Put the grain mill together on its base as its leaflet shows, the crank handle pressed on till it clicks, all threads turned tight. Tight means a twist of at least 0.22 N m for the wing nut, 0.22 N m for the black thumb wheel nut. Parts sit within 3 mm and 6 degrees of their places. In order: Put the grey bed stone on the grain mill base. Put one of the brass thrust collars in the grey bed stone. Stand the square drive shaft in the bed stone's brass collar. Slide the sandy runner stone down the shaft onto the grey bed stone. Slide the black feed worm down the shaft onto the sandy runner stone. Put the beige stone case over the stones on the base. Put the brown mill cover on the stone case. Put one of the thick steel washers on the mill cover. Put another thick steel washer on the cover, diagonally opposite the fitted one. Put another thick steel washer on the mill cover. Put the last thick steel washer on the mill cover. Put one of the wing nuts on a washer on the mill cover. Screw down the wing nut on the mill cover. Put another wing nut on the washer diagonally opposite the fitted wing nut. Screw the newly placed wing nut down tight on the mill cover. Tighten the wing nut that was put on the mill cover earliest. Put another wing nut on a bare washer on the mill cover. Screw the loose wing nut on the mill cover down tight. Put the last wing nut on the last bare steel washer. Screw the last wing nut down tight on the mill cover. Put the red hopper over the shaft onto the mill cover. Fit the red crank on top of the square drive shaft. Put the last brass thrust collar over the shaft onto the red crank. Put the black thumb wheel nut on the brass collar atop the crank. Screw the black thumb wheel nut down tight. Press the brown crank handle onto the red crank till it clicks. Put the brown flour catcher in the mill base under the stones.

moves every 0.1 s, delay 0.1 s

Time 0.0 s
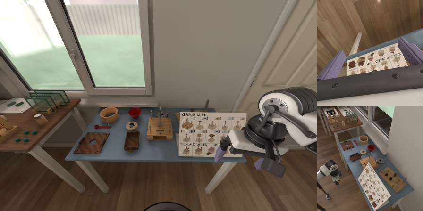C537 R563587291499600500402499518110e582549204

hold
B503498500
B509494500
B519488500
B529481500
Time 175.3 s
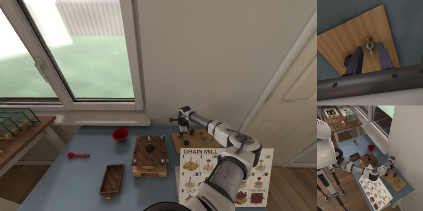C537 R542670382500600500500500600030e573584301

R500511500
R500506500
hold
R500500500
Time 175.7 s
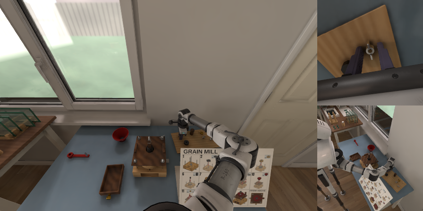C537 R543673382500600501500499600030e573586301

R500500500500500500470
hold
hold
hold
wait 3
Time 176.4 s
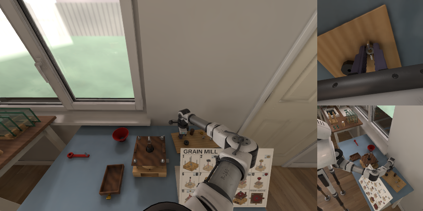C537 R543673382500600501500499600015e573586301

hold
R500489500
R500477500
R499462499e506483494
R497452497
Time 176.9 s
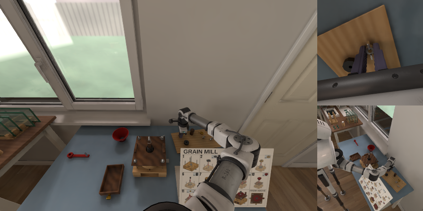C537 R543667382500600501500499600015e574582300

R494447495
R490447492500499500500
R486449488
R482450485
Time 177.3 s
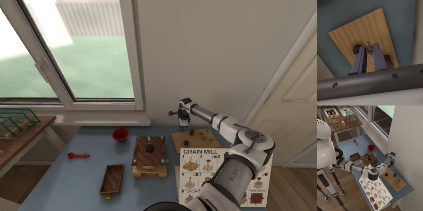C537 R539645379500600501500499600015e576570296

R478453481
R474458477499499500500
R469463474
R466467472
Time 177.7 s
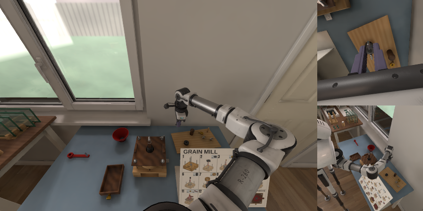C537 R529627370500600501499499600015e577559293

R464472469500499500500
R462476467500498500500
R460480466
R460483466499499501500
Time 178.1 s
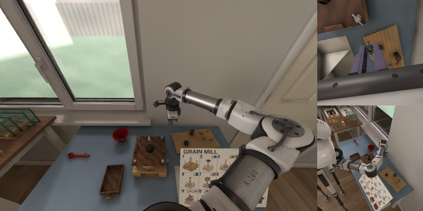C537 R514615357501600501497499600015e576551291

R459485466499499501500
R459485465499498501500
R458485465e491502513
R459485465500499500500e489504516
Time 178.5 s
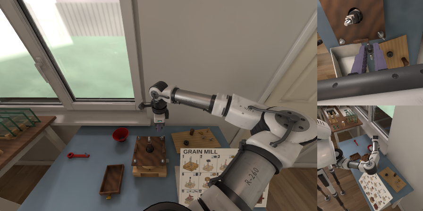C537 R497609342500600500495500600015e573547293

R459486466499499500500
R459489466499499500500e482497520
R460500466e481508525
R464514469500498501500e480510525
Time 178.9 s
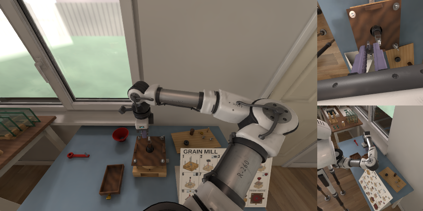C537 R480604327500600500494500600015e565547302

R474532478e484511520
R484546486e489516516
R493552494
R498550498
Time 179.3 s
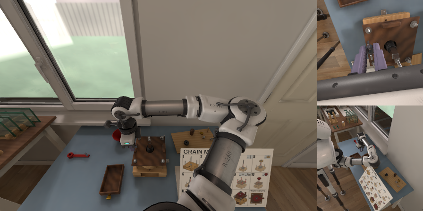C537 R470618318500600499492501600015e560554310

R500539500
R500526500
R500513500
hold
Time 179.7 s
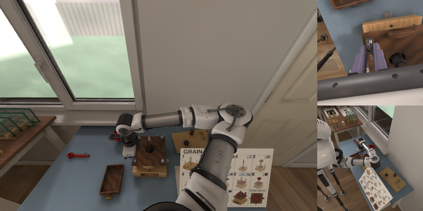C537 R470633318500600499492501600015e559559312

hold
hold
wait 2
R501502500
R501505500
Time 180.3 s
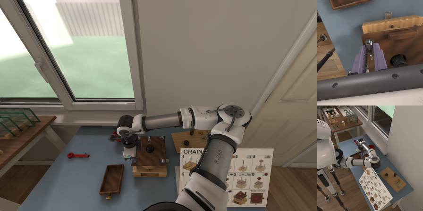C537 R470634318500600499492501600015e560559312

R500506500
R500506500
R501506500
R501506500
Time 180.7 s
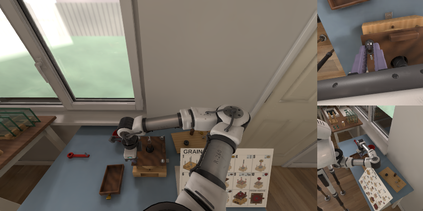C537 R471636318500600499492501600015e560560312

R500505500
R500506500
R500506500
R500506500
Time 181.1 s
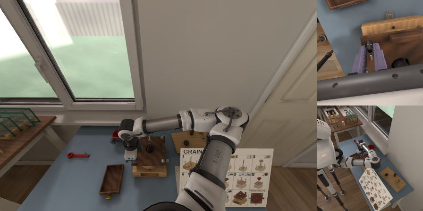C537 R471639318500600499492501600015e559562312

hold
R500501500
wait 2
R500501500500519500500
R500501500500539500500
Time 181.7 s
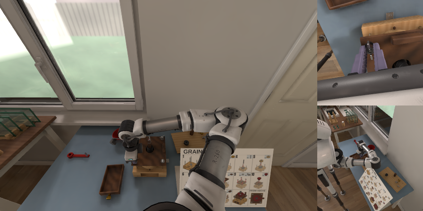C537 R471639318500600499495501600015e559562312

R500501500500548500500
R500501501500548500500
R500501501500549500500
R500501501500546500521
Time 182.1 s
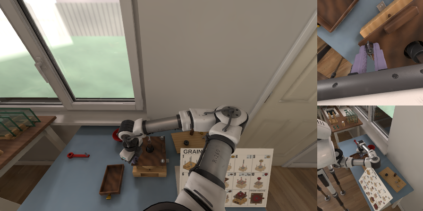C537 R471640318500600499558501581015e559560313

R500501501500529500500
R500501501500512500500
hold
hold
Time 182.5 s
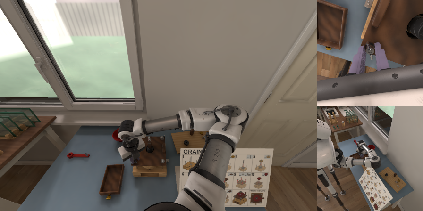C537 R471640318500600499583501556034e559560312

hold
hold
hold
R502499489500497500500
R503498478500494500500
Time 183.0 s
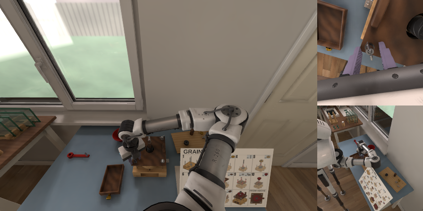C537 R471640317500600499582501557036e559560312

R500498476500492500500
R494499480500492500500
R486500488500493500500
R481501496500493500500e480506515
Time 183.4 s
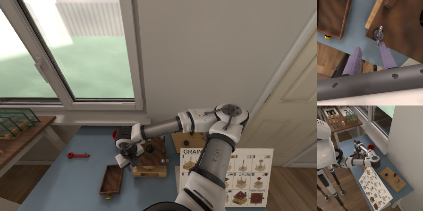C537 R469639308500600499575500566036e557559314

R479501506500493500500
R481500514500492500500
R486500519500492500500
R493500521500492500500
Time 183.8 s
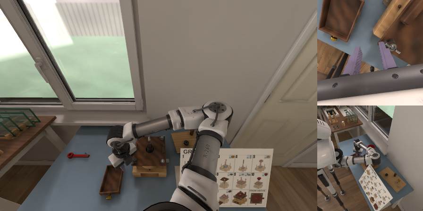C537 R461639313500600500567500574036e549561319

R504500519500493500500
R513500515500493501500
R520500507500493501500
R524501499500492500500
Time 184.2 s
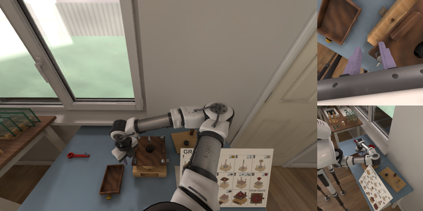C537 R465639319499600499559501581036e554562316

R524501489501492499500
R522500483501493499500
R515500479500493500500
R505500479499493500500
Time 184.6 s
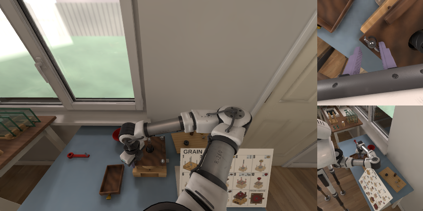C537 R474640313500600500550500587036e562560310

R494500482499493500500
R486500487500492500500
R480500495500492500500
R477500502500493500500
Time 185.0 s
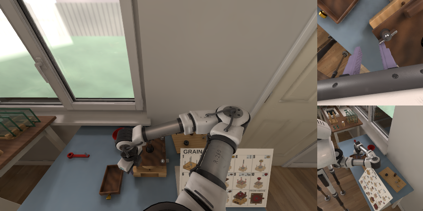C537 R469640308500600500540500592036e557560314

R478500510500493500500
R483500516500493500500
R493501519500493500500
R503501519500492500500
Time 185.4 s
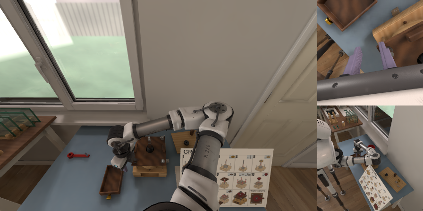C537 R463640313501600499530500595036e551561318

R513500516500492501500
R520500511500493501500
R525500502500493500500
R527500495501493499500
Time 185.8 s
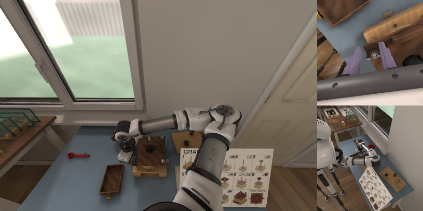C537 R470640317499600499520501598036e558561313

R523500488500493499500
R516500483500492500500
R506501481500492500500
R496501482500493500500
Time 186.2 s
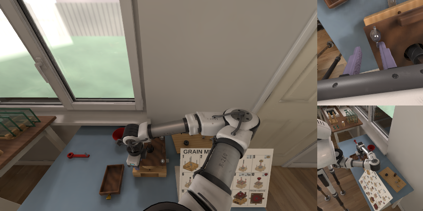C537 R476640311500600500509500600037e565560307

R486500486500493500500
R479500491500493500500e480505518
R476500499500493500500
R477500505499492500500
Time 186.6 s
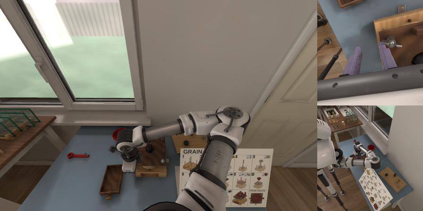C537 R469640307500600500498500600036e558562314

R484500512500492500500
R491500517500493500500
R502500519500493500500
R512500519500492500500
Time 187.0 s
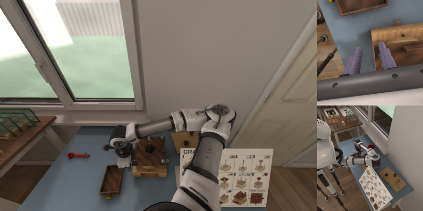C537 R465640314500600499487501599036e554563317

R521500514500492500500
R526500508500493500500
R526501501500493500500
R523501493500493500500
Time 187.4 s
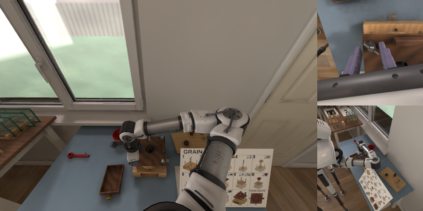C537 R475640317500600499476501597036e563562310

R515500486500493500500
R507500482500493500500
R496500481500493500500
R488500482500492500500
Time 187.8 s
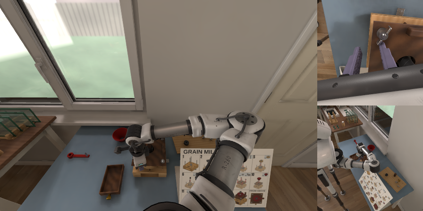C537 R478640311500600499467500594036e566562306

R480500488500492500500
R477500494500493500500
R478500502499493500500
R483500510500492500500
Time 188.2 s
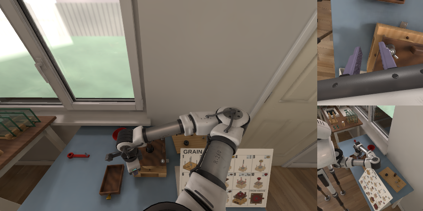C537 R470640308500600499457501590036e558562313

R492500517500492500500
R501500520500493500500
R510500520500493501500
R516501516500493501500
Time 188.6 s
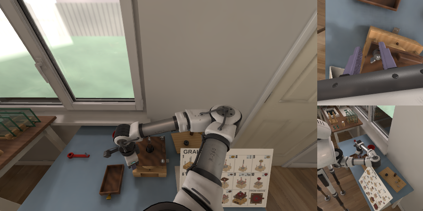C537 R469641315500600499447501585036e558563314

R509501511
R499501505
hold
R498500500
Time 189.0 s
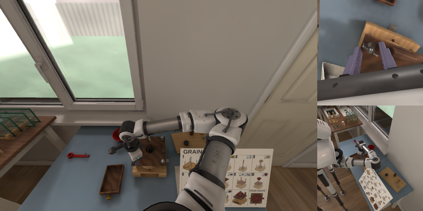C537 R471641318500600499444501583036e559563313

hold
hold
R500500500500499500464
hold
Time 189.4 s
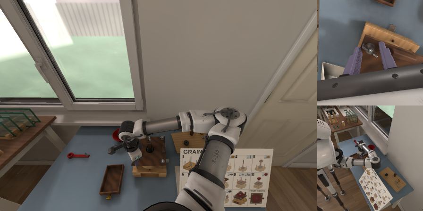C537 R471641318500600499444501583036e559563313

hold
hold
hold
R500500500
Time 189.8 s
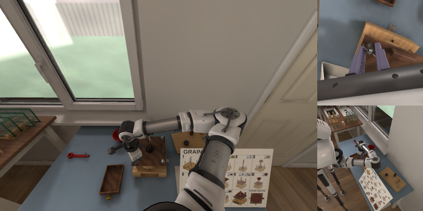C537 R471641318500600499443501582015e559563313

hold
hold
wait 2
R500500500500523500500e500502500
R500500500500546500500
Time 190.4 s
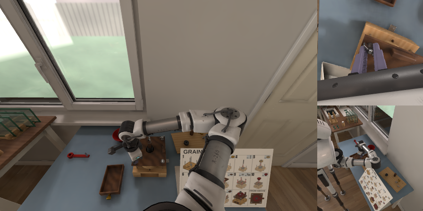C537 R471641318500600499453501588014e559563313

R500500500500556500500
R500500500500554500500
R500500500500543500500
R500500500500531500500
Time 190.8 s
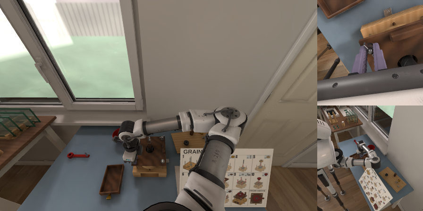C537 R471641318500600499525501597014e559562313

R500500500500525500500
R500500500500524500500
R500500500500524500500
R500500500500523500500
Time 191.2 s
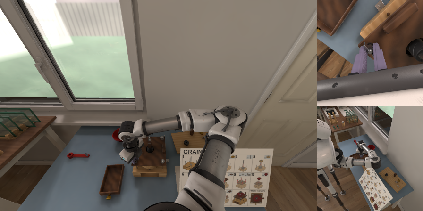C537 R471641318500600499557501582014e559561313

R500500500500523500500
R500500500500524500500
R500500500500524500500
R500500500500523500500
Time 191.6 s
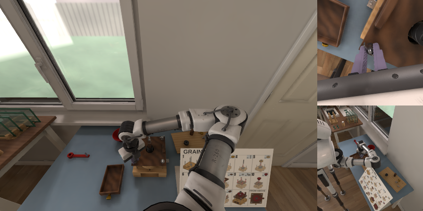C537 R471641318500600500581501559014e559561313

R500500500500518500500
R500500500500512500500
R500500500500509500500
R500500500500509500500
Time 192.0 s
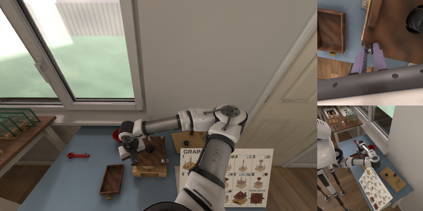C537 R471641318500600500590500543014e559560313

R500500500500509500500
R500500500500510500500
R500500500500510500500
R500500500500509500500
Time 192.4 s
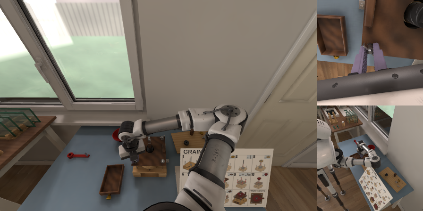C537 R471641318500600500595500532015e558560313

R500500500500509500500
R500500500500498500500
hold
hold
